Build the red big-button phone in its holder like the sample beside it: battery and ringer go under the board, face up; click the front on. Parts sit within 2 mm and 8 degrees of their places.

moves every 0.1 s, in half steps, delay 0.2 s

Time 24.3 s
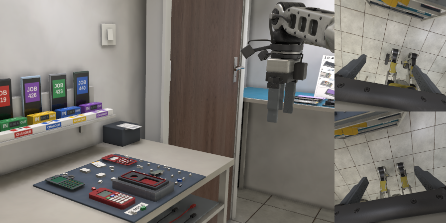C512 R587550525500600500554500584110e650508558 L565544460500600500554500584110e581505392

hold
B503500499
B511500495
B523500490
B534500485
B544499482
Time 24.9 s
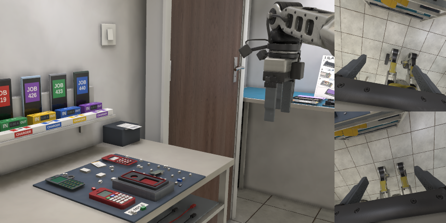C512 R586550527500600500555500584110e649508559 L563544463500600500555500584110e579505393

B552499478
B559499475
B564498473
B567498472
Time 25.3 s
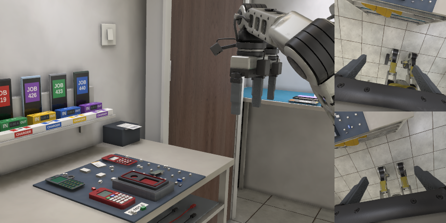C512 R573550543500600500560500580110e639508570 L546544480500600500559500580110e561505408

R501500502 L501500502 B567498471
B565498471
B562498473
B557499476
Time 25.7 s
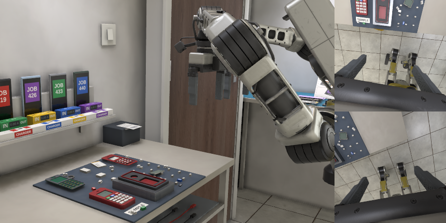C512 R557550567500600500566500575110e626508588 L525544507500600500566500575110e534505433

B550499479
B541499482
B532500486
B521500491
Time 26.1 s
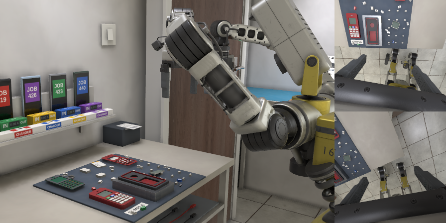C512 R545550588500600500571500570110e615508605 L509544530500600500571500570110e512505457

B509500496
hold
hold
hold
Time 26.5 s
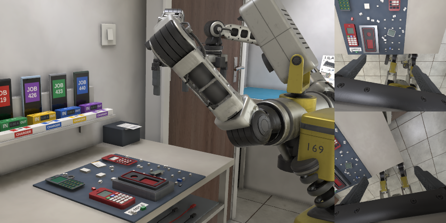C512 R541550595500600500573500568110e611508612 L504544538500600500573500569110e503505468

hold
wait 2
R500492500e500492500 L500492500e500492500
R500478500e500478500 L500478500e500478500
R500460500e500464500 L500462500e501462502
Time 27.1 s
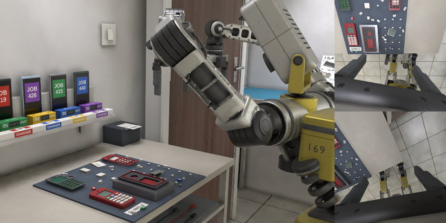C512 R542550595500600500573500569110e611508612 L504544538500600500573500569110e504505467

R500450500e499456498 L500450500e503456501
R500450500e499456498 L500448500e503454501
R500454500e499456498 L500454500e501456502
R500466500e501460502 L500466500e497460499
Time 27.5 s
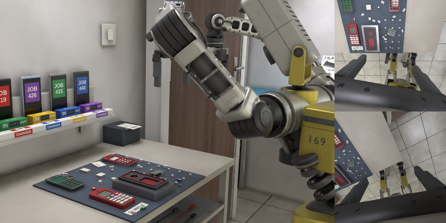C512 R542542595500600500573500568110e611501611 L504537538500600500573500569110e504498467

R500484500e502472504 L500484500e496474497
hold
hold
hold
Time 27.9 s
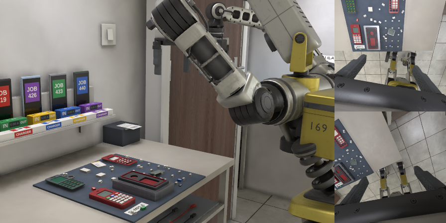C512 R542535595500600500573500569110e611493611 L504529538500600500573500568110e504490467

hold
hold
L499498498
L494498497
L485500490501498502500
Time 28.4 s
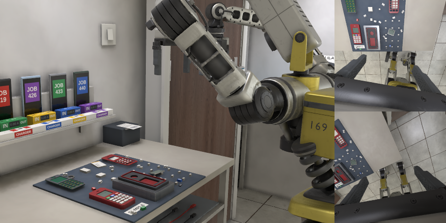C512 R542535595500600500573500568110e611493612 L504529538500600500573500569110e504490467

L478502484503496501500e503504480
L470502477503494501500e507504474
L464502471504492503500e506508469
L458504463504492503500e504512464
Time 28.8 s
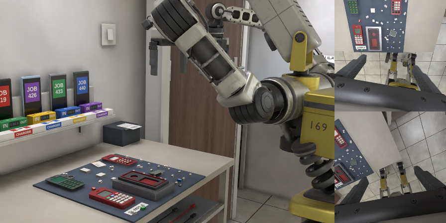C512 R542535595500600500573500569110e611493612 L501529535500600501571499570110e504491465

L454506456503492501500e504516460
L450510452504492500500e506520456
R500500500 L449514446504492500500e506526452
L449520441504492500500e505530450
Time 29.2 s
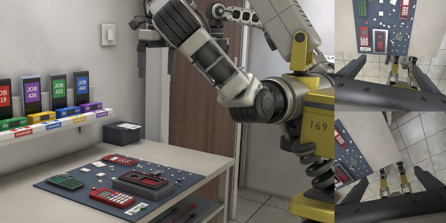C512 R542535595500600500573500569110e611492612 L492531527498600504567498574110e505493457

L449530439505494497500e505536450
L451538438504496495500e503542451
L456546437505496493500e501548454
L460554442505500493500e500552457
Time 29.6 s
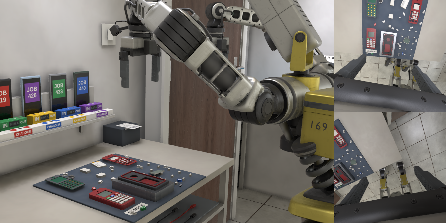C512 R542535595500600500573500568110e611493612 L481536514500600508563494577110e506500446

L466562448504502491500e496558462
L472570456506506490500e492564468
L478576466505508488500e490568473
L480582479507506487500e485568485
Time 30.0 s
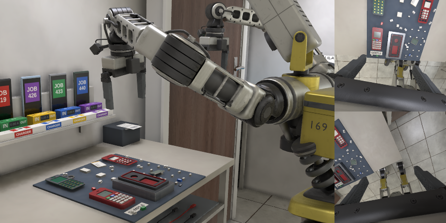C512 R542535595500600500573500569110e611493612 L472548502507599512563486577110e505512437

L481584494507504487500e480576492
L483584511508504489500e473578505
L485582528506504490500e466578518
L485580544503502489500
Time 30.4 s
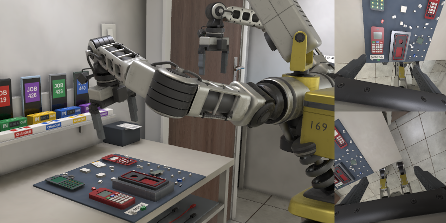C512 R542535595500600500573500568110e611493612 L468566499517597518565476572110e502527433

Re500500500 L486574559502500490500e461568546
L487566570501500493500e460554553
L491552582499504498500e459546564
L495546584495506503500e460536573
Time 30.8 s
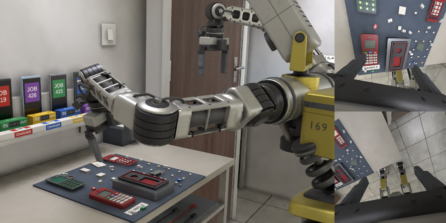C512 R542535595500600500573500568110e611493611 L466581507524595520563469571110e494544439

L496536582492506506500e464520573
L496526579491506509500e469510573
L499516575490508512500e474502570
L498510569491508514500e479492563
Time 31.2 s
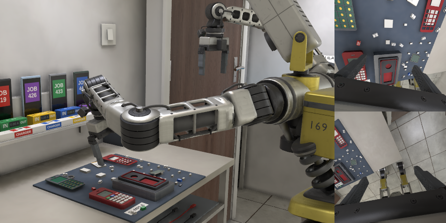C512 R542535595500600500573500568110e611493612 L464591527523596515567473569110e486551455

L497504563491508516500e483486561
L495500555491508516500e485480558
L496496548492506515500e489478549
L494492540494504514500e493482542
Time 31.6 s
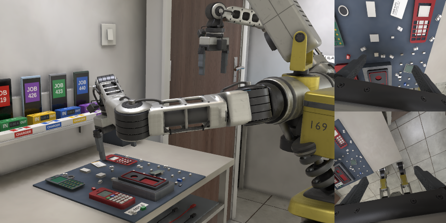C512 R542535595500600500573500569110e611492612 L463593540515599508573484567110e481550469

L494492531494504514500e495484534
L496494522495504512500e497486524
L498494517497502508500
L497496511497502504500
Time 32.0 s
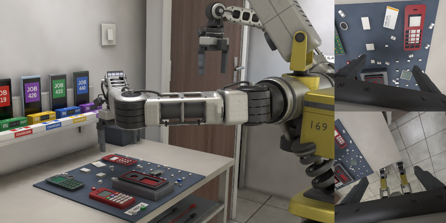C512 R542535595500600500573500568110e611492611 L462592550503600501577497564110e479546479

L498498505
hold
hold
hold
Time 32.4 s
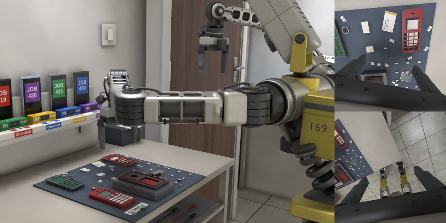C512 R542535595500600500573500569110e611493611 L462591552500600500577500563110e479545482

hold
L502500499
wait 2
L489496506501500502460
L476494515501500502460
L459500526500500500460
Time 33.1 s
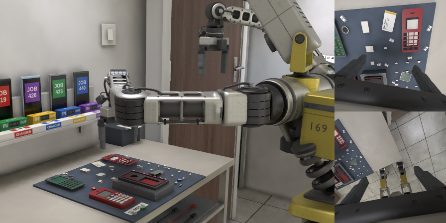C512 R542535595500600500573500569110e611493611 L462591551500600500577500563110e479545482

L448516534500500500470
L442540540
L439558539
L452566530
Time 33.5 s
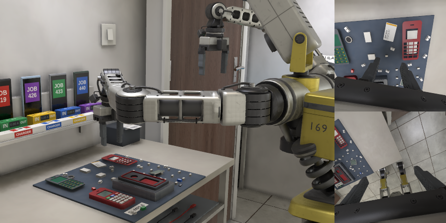C512 R542535595500600500573500568110e611493611 L454592556500600500577500563041e479545489

L471562518e509518534
L486550507e506512515
L495536503
L499520503
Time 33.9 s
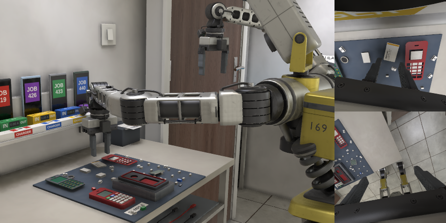C512 R542535595500600500573500569110e611493611 L444604563500600500577500563041e481549501

L498506501
hold
hold
L503506501
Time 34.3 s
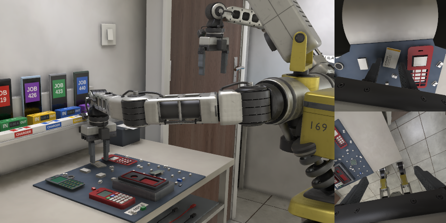C512 R542535595500600500573500568110e611493611 L444609563500600500577500563041e481551502

L503512501
L503514501
L500514500
L500510500
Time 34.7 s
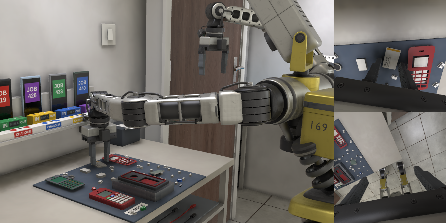C512 R542535595500600500573500568110e611493611 L444611563500600500577500563041e481551502

L500506500
hold
L500500500500500500490
hold
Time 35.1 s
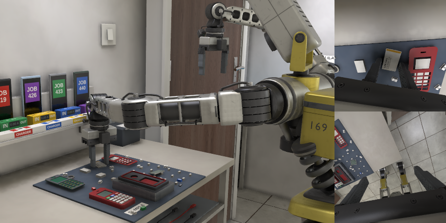C512 R542535595500600500573500569110e611493611 L444613563500600500577500563041e481552502

hold
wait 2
L500494500
L500484500
L505472493500498500500
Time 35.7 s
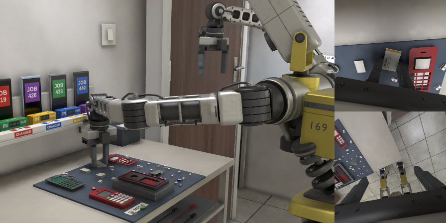C512 R542535595500600500573500569110e611493611 L444613563500600500577500563034e481552502

L514464484
L531462465500494500500
L547464448500490500500
L561468432500488500500
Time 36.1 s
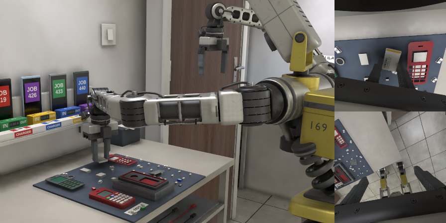C512 R542535595500600500573500569110e611493611 L446607561500600500577500564034e480550499

L572476419500488500500
L579484413499486498500e509488393
L580488412499486498500e517486399
L580494412499486498500e524486399
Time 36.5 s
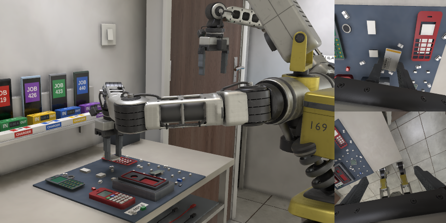C512 R542535595500600500573500569110e611493611 L460600546499600500571501571034e479549479

L579500411499484498500
L579504413501484497500
L574506418501486497500
L565512430499488498500
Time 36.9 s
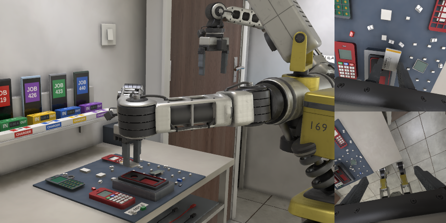C512 R542535595500600500573500568110e611493612 L476599527499600500562501578034e484546457

L552514443499492498500
L534518462499494498500
L520516478499496498500
L509510491
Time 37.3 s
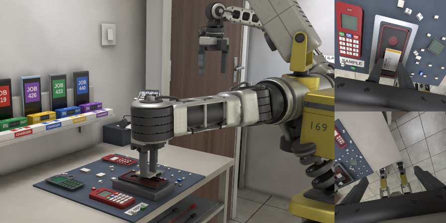C512 R542535595500600500573500568110e611493611 L489601513499600501556500583034e493544442

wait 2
L500500500
hold
L500502500
L502502499501500502500
L502502499
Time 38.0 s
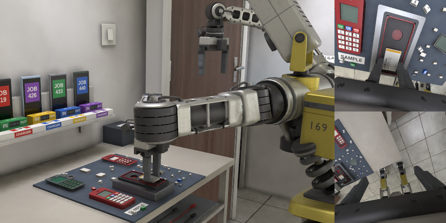C512 R542535595500600500573500569110e611493611 L491603511500600500555500583034e495543439

L499504498
L497504499
L498502501
L501502502
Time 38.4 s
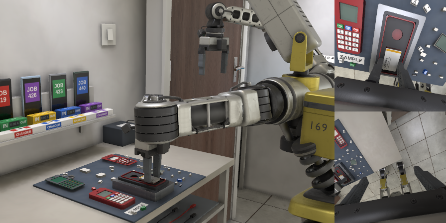C512 R542535595500600500573500569110e611493611 L491604511499600501555500583034e495543439

hold
hold
L500500500500502500504
hold
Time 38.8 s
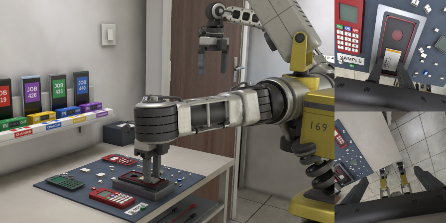C512 R542535595500600500573500568110e611493611 L491604511499600501555500583034e495543439

hold
L500494500
L498490501500500500476
L493494504
